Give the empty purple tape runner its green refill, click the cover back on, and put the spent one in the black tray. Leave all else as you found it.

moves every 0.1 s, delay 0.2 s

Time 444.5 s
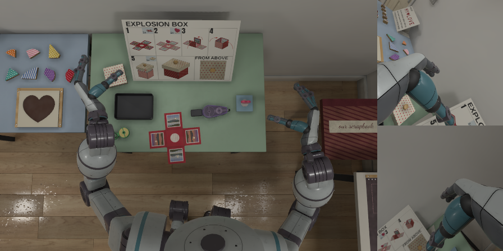C583 R583770301430530564565491575119t521486652i530630654m506630655e626857193 L421769334541517590591486461119t521513652i530370654m506370654e394853220

hold
B496499502
B485496508
B471493516
B458489523
B448486528
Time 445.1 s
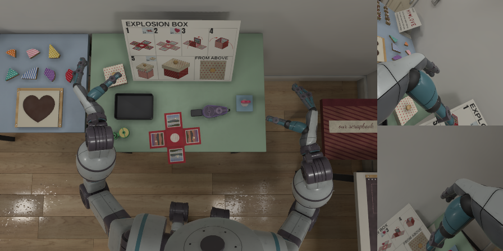C583 R581771300429530563564492576119t521486652i530630654m506630655e626857191 L418770330540517590592486462119t521513652i530370654m506370654e394853216

B443485530
B443485531
B447485529
B454487525
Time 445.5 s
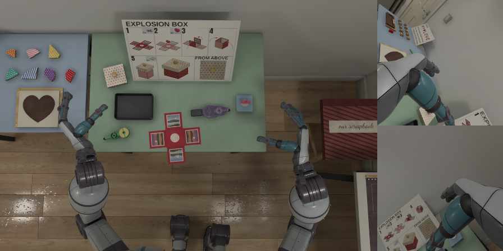C583 R571770281424530557557491581119t521486652i530630654m506630655e625857179 L406769297532517593594486470119t521513652i530370654m506370654e392853185

B465491519
B479495512
hold
hold
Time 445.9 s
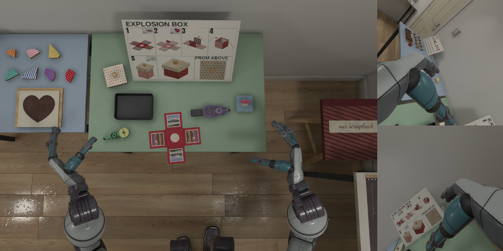C583 R564770266420530552552491585119t521486652i530630654m506630655e625857167 L399768270525516595596486477119t521514652i530370654m506370654e392853156

hold
hold
hold
hold
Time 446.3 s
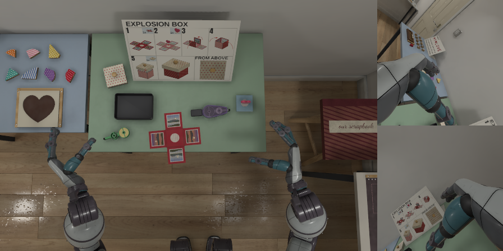C583 R563771267420530551551491585119t521486652i530630654m506630655e624857167 L398769271525517595596486477119t521514652i530370654m506370654e392853153

hold
hold
hold
hold
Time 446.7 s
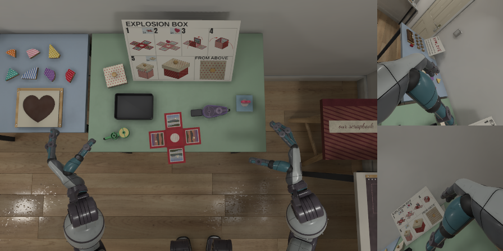C583 R563770266420530551551491585119t521486652i530630654m506630655e624857167 L398769271525517595596486477119t521514652i530370654m506370654e392853153

Ri499500500m500497500
Ri497500500m500476497
Ri494500499m501442479
Ri493500499m502432450
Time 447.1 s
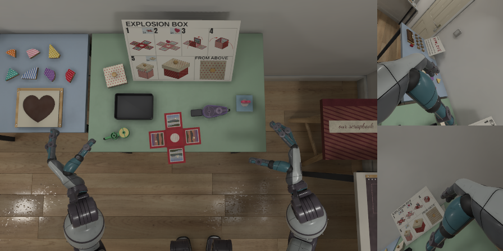C583 R563770266420530551551491585119t521486652i529630654m506623654e625857166 L398769270525517595596486477119t521514652i530370654m506370654e392853153

Rm502452445
Rm502482461
hold
Rm500499495
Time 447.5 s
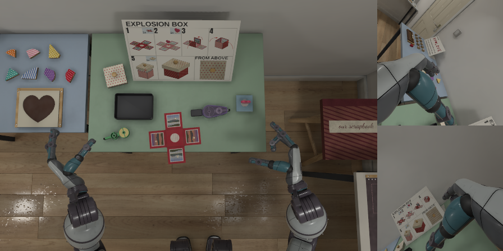C583 R563770266420530551551491585086t521486652i522629653m508555598e624857166 L398769270525517595596486477119t521514652i530370654m506370654e392853153

hold
Rm500500499
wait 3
Li498500500m500512500
Li495500500m500542491
Li493500499m501567464
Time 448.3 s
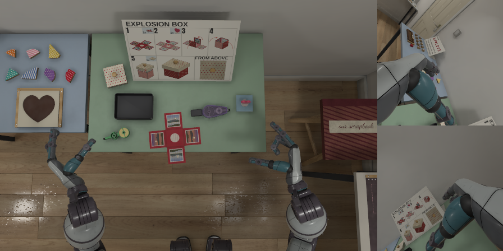C583 R563770266420530551551491585085t521486652i522629653m508555593e624857166 L398769270525517595596486477119t521514652i530370654m506370654e392853153

Li494500499m502559446
Lm501532454
Lm500507476
Lm501502489
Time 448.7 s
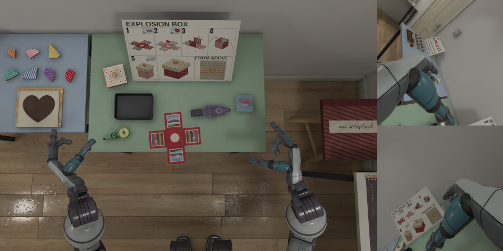C583 R563770266420530551551491585085t521486652i522629653m508555593e624857166 L398769270525517595596486477090t521514652i524371653m507436621e392853153

hold
hold
hold
hold
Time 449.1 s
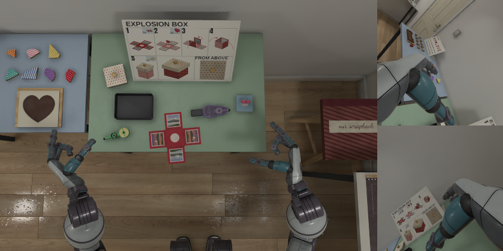C583 R563770266420530551551491585085t521486652i522629653m508555593e624857166 L398769270525517595596486477086t521514652i522371653m508445594e392853153

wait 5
R492509509499499498500t500501500i499492502 L515505506499502500500t500499500i499507502
R484519519497497496500t500504501i499489502 L531511512498504501500t500496501i499512502
R480526527494494493500t500507501i500486501 L541514517495508503500t500493501i500514501e502498512
R478527529493492491500t500510501i500488500e505487522 L545515519493512504500t500490501i500512500e494492513
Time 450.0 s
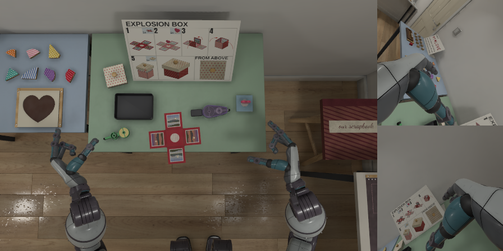C583 R561773268420532550550491586083t522487652i521625654m508555593e624857167 L402770272527518595596486475083t522513652i521374654m508446593e392854154

R476527530493491489500t500511501i500489500e504485526 L545515519492515505500t500489501i500510500e492489514
R475528530493491488500t500511500i500494500e503484528 L545516519491516506500t500489500i500510500e493488516
R476528530493491488500t500511500i500494500e502483529 L546515520491516506500t500489500i500506500e494487519
R476528530494491488500t500507500i500499500e499483529 L546515520492516506500t500489500i500506500e495487521
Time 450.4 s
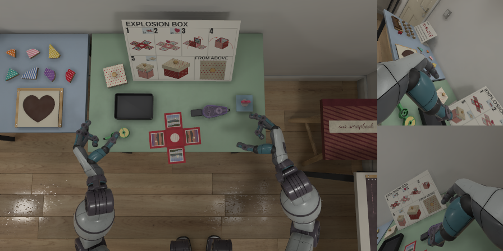C583 R551785281420548536538494592063t522499653i521609654m508555593e626853175 L422777280541529586591489460063t522501653i521390654m508446593e392852160

R475529529494490487500t500506500i501490500m500500499e496484530 L546515520492517507500t500489500i500504500
R473530527495490487500t499500500i500499500m500500501 L546515520492517507500t500495500i501509500m500500499
R472530525495490487500t500502500m500500501 L546515520493516508500t500501500i500501500
R473530523496491488500t500502500m500500501 L547515520494516508500t499500500
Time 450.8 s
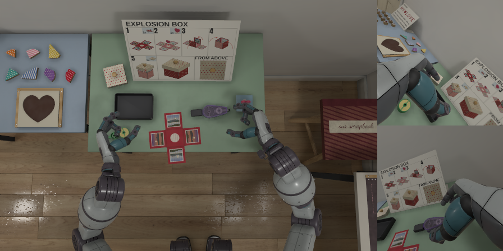C583 R541799292427565520524497597050t522508653i522602654m508555592e625846188 L443785288556544571581492441046t522488653i521398654m508446593e391846169

R476527517497494491500e486495517 L548515520494516508500t500497500i500501500
R480523510499497494500e486502509 L547515520494515508500i500499500m500500501
R488513504500498497500 L547515520495515509500t500498500
L548516520496515509500e514488530
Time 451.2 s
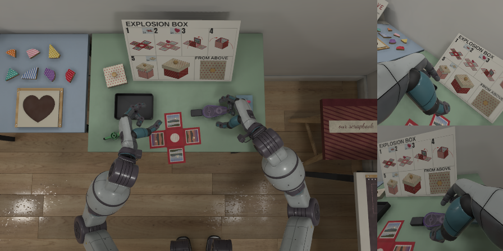C583 R530812301436576508512500599049t522510653i521605654m508555593e621841198 L464792296563557552566495425043t521487653i522400654m508446592e394842182

L548516520497515509500
L548517519497515509500
L547520519497514509500
L545522519498513508500
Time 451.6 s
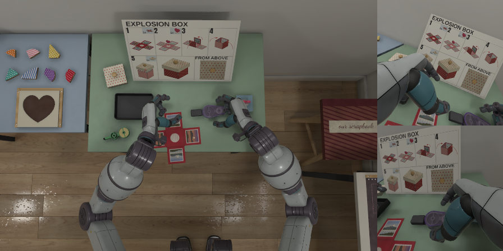C583 R528814301437577507511500599049t522510653i521605654m508555593e619841199 L485800303564569534549498413043t521485653i522399654m508446593e401837195

L538522516499509506500
L528521511500504503500e515501509
R500500500 L515512506500502501500e508502503
L504504502e503501500
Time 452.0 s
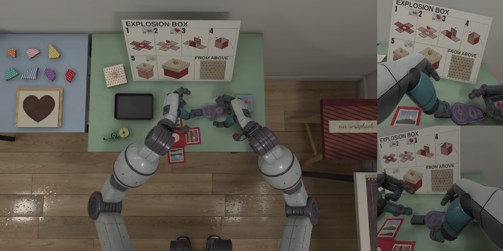C583 R528814301437577507511500599049t522510653i521605654m508555593e619841199 L502809310560577522534500406043t521485653i522399654m508446593e411835205

Le500501499
hold
R499501500 L500502500
R495508501 L499510501
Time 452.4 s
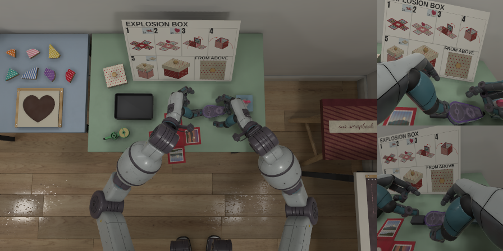C583 R528814301437577507511500599049t522510653i521605654m508555593e619841199 L505811311560577521533500406043t521485653i522399654m508446593e413835206

R490517502 L498518501
R488521503 L498518502
R489518502e491509495 L499514501
R492514502 L500510500
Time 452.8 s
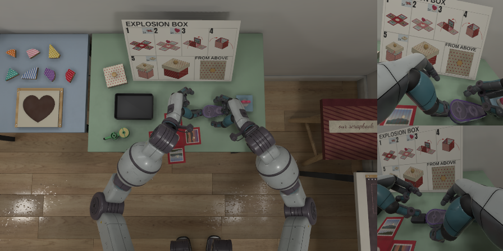C583 R525820302437577507511500599049t522510653i521605654m508555593e617844198 L504817311560577521533500406043t521485653i522399654m508446593e412838203

R494510501 L500507500
R497505501 L500506500500499500500
hold
L501505501t497500500
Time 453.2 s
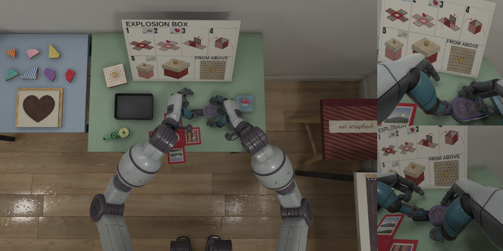C583 R522823302437577507511500599049t522510653i521605654m508555593e615845197 L504819311561577521533500406043t524485653i522399654m508446593e412838202

Rt498501500
R499503500 Lt495500499
Lt494500499
Rt499502500i500497500
R499500501t499505500i500494500 L500507501t493500500
R499497501 L500511501
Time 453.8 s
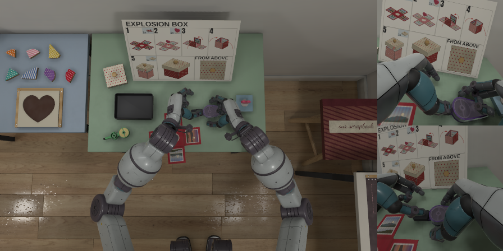C583 R522823302437577507511500599049t522510653i521605654m508555593e615845197 L504819311561577521534499406043t524485653i522399654m508446593e412839202

Rt499505500i500495500 L500513501t492499500
R500499501t500504500i500495500 L501514501
Rt500504500i500495500 L502515501
Rt500504500i500495500 L502516501
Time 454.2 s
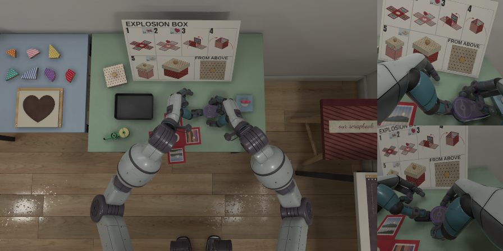C583 R522822302437577507511500599041t521516653i521599654m508555593e614845198 L503820311562576521534498406043t527486653i522399654m508446593e412839202

Rt500504500i500501500 Lt488500500
Rt500504500i500501500 L503516502t487500500
Rt500504500 Lt485500500
Rt500504500 Lt484500499
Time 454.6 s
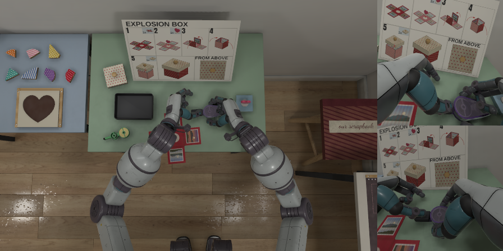C583 R522822302437577507511500599035t521520653i521596654m508555593e614845198 L503820311562576520533497406042t528485653i522399654m508446593e412839201

Rt500504500 Lt483500499
Rt500504500 Lt482500499
Rt500504500 Lt481500499
Rt501510498i501489499m500500498
Rt502521495i503478496m500499496 Lt481501499
Rt503530491i505469493
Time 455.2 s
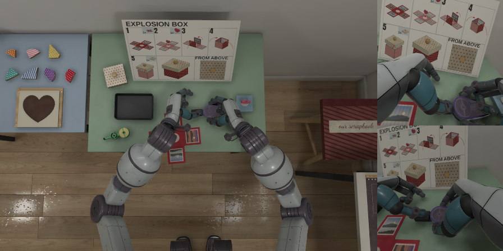C583 R522822302437577507511500599030t521525654i521597654m508555593e615845197 L503820311562576520533497406042t527485653i522399654m508446593e412839201

Ri504470493m500500496
Rt502531491i504469493m500500496
R501494502m500500496 Lt481501499
R501483502t503531492m500500496
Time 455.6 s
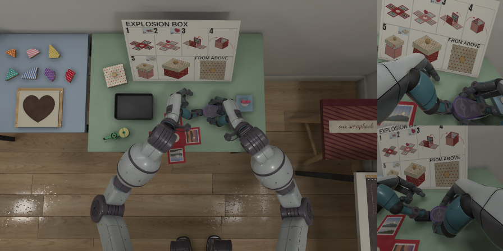C583 R522822302437577507511500599027t522527653i522594654m508554588e615845197 L503820311563576520533497406042t527485653i522399654m508446593e412839201

R506476494e503493507 Lt481501499
R514477480m500500496e512496497 Lt481502499
R522486467e523500483
R528497460m500500496e530504471
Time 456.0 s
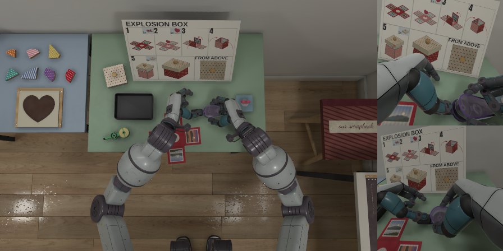C583 R523814300437577508511499599026t521527653i521594654m509554584e615843200 L503820311563575520534497406043t527485653i522399654m508446593e412839202

R526512462e529509463 L505513503
R520526471m500501498e523512460 L509505506e504499504
R512531483 L512498508t482502498e506496508
R505525494 L511493507t486501498
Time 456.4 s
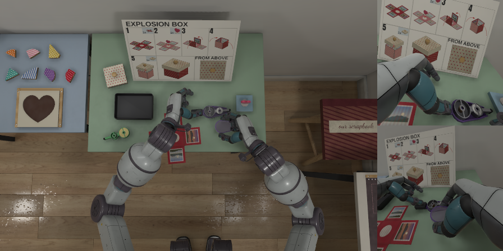C583 R534814283437577508512499599026t521527653i521594654m509554580e626845188 L504820312562576520534497406043t523486654i522399654m508446593e413839202

R501515499 L503491503
R500507500 L489491497t496498499
L481492492t510498501
L482495492t514498501
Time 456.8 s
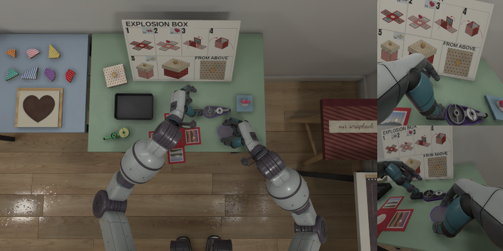C583 R536823280437577507511500599027t522527653i521594654m509555579e630848178 L506816314561577521534499406045t507487652i522399654m508446593e415837206

L489498495
L495500498t506499501
hold
hold
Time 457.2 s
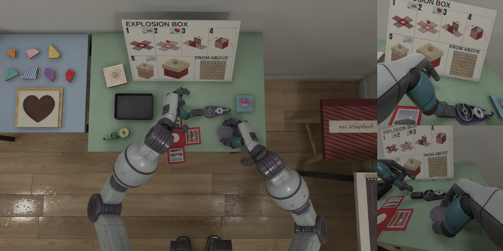C583 R536823280437577507511500599027t522527653i521594654m509555579e630848178 L500814311560577522534500406043t520485653i522399654m508446593e410836203

hold
hold
hold
R500501501
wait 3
Rt500516497i502484498
R500500500t499500500i500499500
Rt500499500i500501500
hold
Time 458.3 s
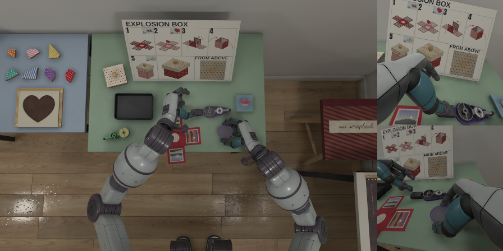C583 R536823280437577507511500599028t522527653i521595655m509555579e630848179 L500814311560577522534500406042t521485653i522399654m508446593e410836203

R500500500t500499500
Ri501500500
Rt500495500i500504500m500500501
R500497500t500488500i500509500m500499507
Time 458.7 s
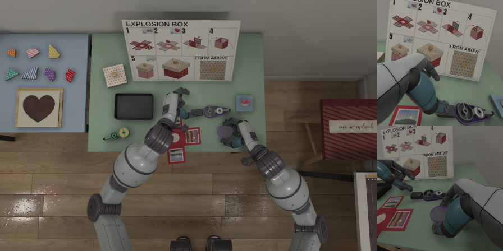C583 R536823280437577507511500599031t522525653i521597654m509555579e630848178 L500814311560577522534500406042t521485653i522399654m508446593e410836203

R499485500m500498509
R498473503500499499500t499494500i500503500m500499509
R493471517500495496500i500499500m500501507e492481538
R487478533499492492500i500497500e485475550
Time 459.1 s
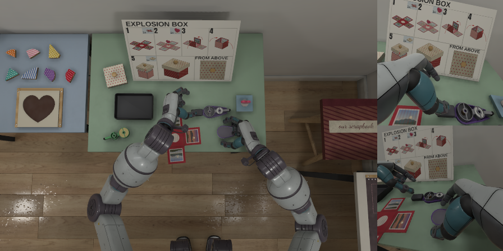C583 R536819280437577507511500599044t522514653i521605655m509553587e630847180 L500814311560577522534500406042t521485653i522399654m508446593e410836203

R483488542499491489500i500497500m500501503e481472552
R482496543500491489500e479473545
R483502535500492491500e481481533
R486506525501494494500
